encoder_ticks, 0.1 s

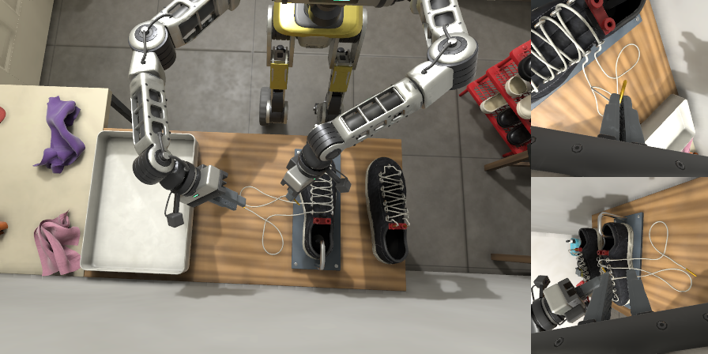R joints 99 42 -87 56 -49 74 5, 610 -206 1099, 24 71 -67, 24 -71 -66, 20. L joints 113 2 -113 69 -77 54 110, 574 -75 1019, 42 -25 -87, 59 -65 47, 3. Torso joints 386. Base. Camera 687 -129 1866, -18 -2 -98, -5 100 -1
3178,2523,1061,2688,1487,2894,2104,20,3329,2068,758,2831,1174,2662,3305,3,386,0,0,2048

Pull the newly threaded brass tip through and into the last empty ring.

3177,2523,1061,2689,1487,2892,2104,20,3329,2018,730,2762,1200,2725,3484,0,386,0,0,2048
